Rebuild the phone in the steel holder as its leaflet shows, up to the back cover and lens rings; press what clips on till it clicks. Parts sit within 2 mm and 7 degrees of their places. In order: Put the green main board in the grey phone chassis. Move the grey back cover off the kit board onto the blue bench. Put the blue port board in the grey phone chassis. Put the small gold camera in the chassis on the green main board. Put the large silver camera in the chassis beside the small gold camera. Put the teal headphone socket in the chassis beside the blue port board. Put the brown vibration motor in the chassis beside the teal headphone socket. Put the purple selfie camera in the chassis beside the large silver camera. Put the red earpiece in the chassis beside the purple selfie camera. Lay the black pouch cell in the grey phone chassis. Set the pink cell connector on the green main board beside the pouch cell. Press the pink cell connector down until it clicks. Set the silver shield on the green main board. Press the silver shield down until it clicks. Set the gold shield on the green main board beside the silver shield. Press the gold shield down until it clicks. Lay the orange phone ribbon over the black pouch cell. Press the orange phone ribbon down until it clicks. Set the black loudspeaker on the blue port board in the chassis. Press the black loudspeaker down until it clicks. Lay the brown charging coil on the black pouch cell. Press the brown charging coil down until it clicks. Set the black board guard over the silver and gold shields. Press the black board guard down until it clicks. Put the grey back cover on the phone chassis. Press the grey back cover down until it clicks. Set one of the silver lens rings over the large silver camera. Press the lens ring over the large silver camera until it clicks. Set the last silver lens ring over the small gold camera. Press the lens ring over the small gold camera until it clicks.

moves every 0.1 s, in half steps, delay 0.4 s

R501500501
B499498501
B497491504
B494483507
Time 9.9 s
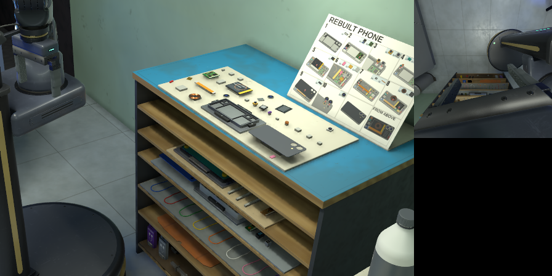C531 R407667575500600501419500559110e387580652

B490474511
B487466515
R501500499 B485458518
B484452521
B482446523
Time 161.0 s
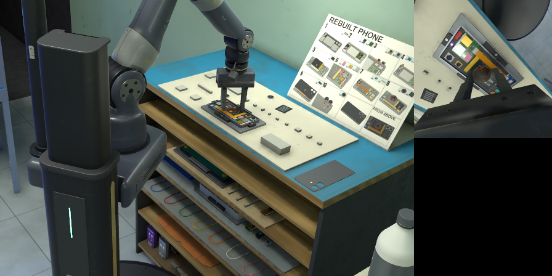C531 R533717655500600499401500487044e492591624

R499496499
R499494499501500501473
hold
hold
hold
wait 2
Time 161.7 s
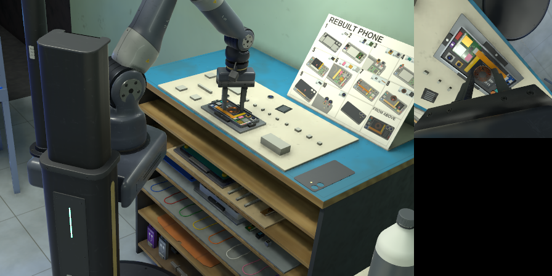C531 R533716655499600500401499487043e491591623

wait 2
R500504500
R500506500
R499508499
R499508499
R499512499
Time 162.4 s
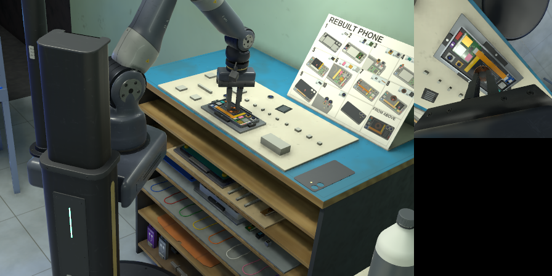C531 R533716655499600500401499487017e491591623

R499516499
R499518499
R499522499
hold
hold
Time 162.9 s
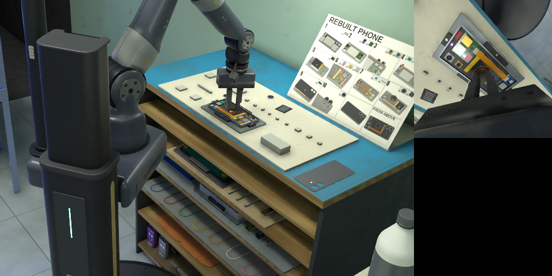C531 R533717655499600500401499487017e492592624

hold
R499514499
R499506499500500500530
R500492497500502500500
R503478500500504500500
R517468505500510500500
R532472510500518500500
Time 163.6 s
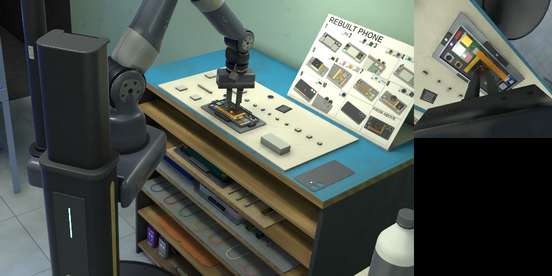C531 R533717655499600500401499487017e492592624

R546484515500528500500
R553494518500532500500
R558498520500534500500
R558498520500536500500
R558500520500536500500
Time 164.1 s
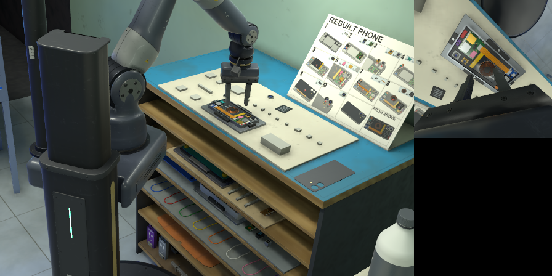C531 R537712656499600500400499495047e491591622

R556500518499534499500
R556502518500534497500
R558504520501534499500
R558508520500534500500
R556512518500534500500
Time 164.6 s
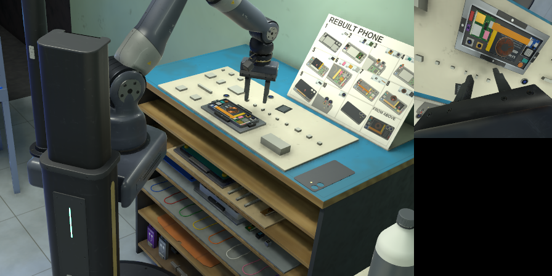C531 R552711662499600500404499527047e500597626

R552518517501532499500
R543520515501528499500
R529514510500518500500
R513508504500510500500
R504502501
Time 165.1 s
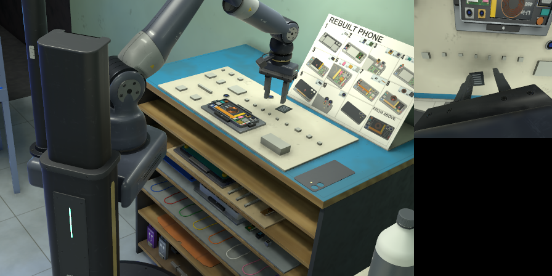C531 R568713667499600499418500557047e510607630

hold
hold
R499500499
hold
hold
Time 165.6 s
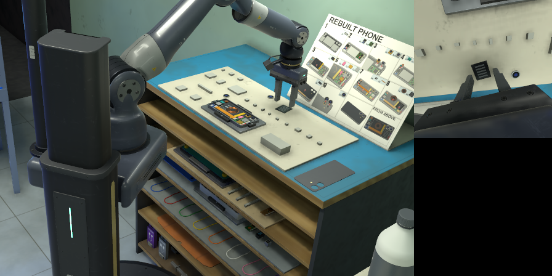C531 R575717669499600500427500569047e515613632

R498506496
R498514493
R498518493
R498516493
R498512496
R499506499
hold
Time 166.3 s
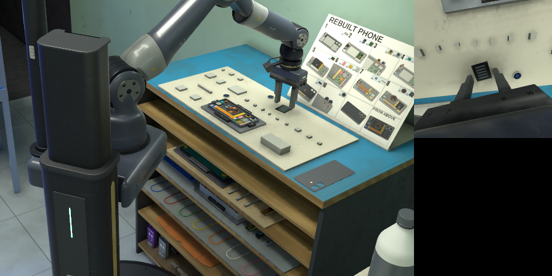C531 R575719669499600500427500569047e515614632

hold
R499500499500500500489
hold
hold
hold
hold
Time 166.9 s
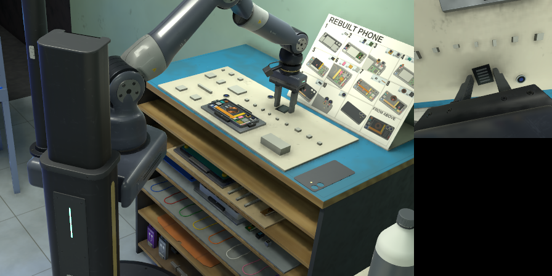C531 R575721668500600500427500569047e516614632

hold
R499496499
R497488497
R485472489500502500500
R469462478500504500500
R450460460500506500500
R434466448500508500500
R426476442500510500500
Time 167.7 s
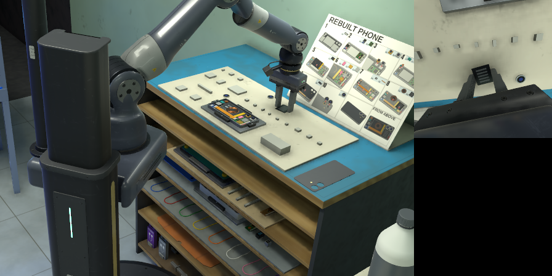C531 R575721668499600500427500569038e515614632

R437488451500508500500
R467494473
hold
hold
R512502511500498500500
